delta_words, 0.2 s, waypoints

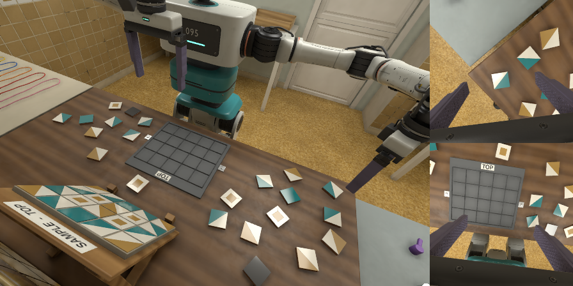R -130 287 523, 0 100 0, -91 0 42, 128. L 459 426 323, -2 100 -2, -83 -3 -56, 128. Base. Camera 555, 6 71 70, 100 -9 0

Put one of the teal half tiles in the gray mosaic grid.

R right 0 L right 3 down 6 near 3 tipaway 1 ccw 1 tipright 1 B500500500
